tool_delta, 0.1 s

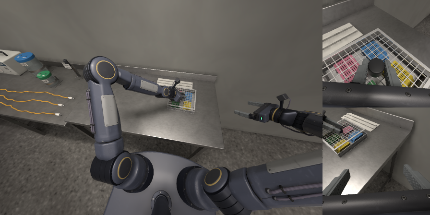R 464 496 346, -42 58 70, 86 0 52, 110. L 154 579 511, 69 59 41, 52 -1 -85, 31. Base. Camera 655, 0 82 57, 100 0 0

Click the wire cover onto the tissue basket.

R500500500 L493500509500500500490 B500500500
